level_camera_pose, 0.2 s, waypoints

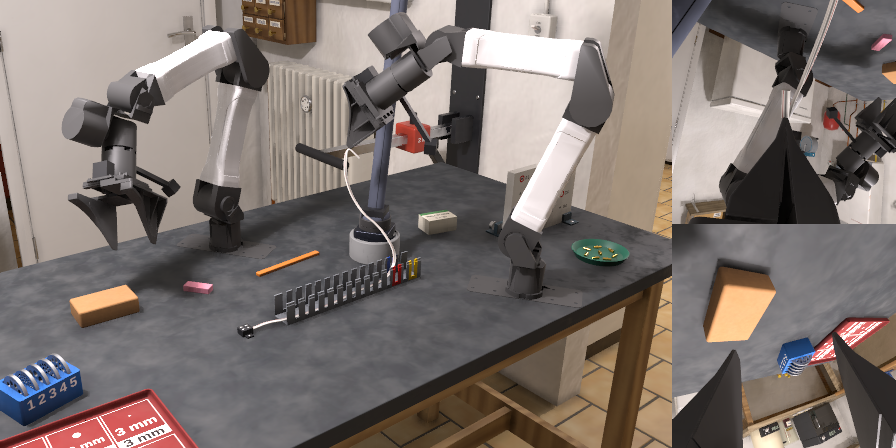R -341 489 1120, 6 79 -60, 93 -26 -25, 75. L 32 364 1281, -73 62 27, -36 -2 -93, 0. Camera 605, 0 38 93, 100 0 0
R415622530506579440593474475075 L508591570427562527464498407000

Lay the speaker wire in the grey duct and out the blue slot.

L502594571426562526466498406000
